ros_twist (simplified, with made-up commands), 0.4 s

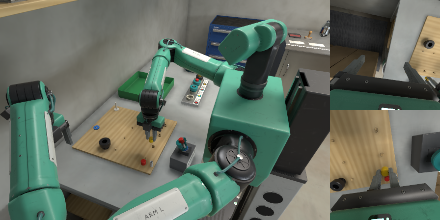R 399 12 110, 0 -1 -100, -100 3 0, 21. L 571 342 278, 1 0 -100, 0 -100 0, 110. Camera 118 619 767, 27 -75 -60, -94 -35 2

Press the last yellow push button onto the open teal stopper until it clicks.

right_twist: {linear: {x: -0.021, y: -0.230, z: 0.001}, angular: {x: 0.00, y: 0.00, z: 0.00}}
right_gripper: {position: 0.010}
left_twist: {linear: {x: 0.000, y: -0.001, z: 0.000}, angular: {x: 0.00, y: 0.00, z: 0.00}}
left_gripper: {position: 0.110}
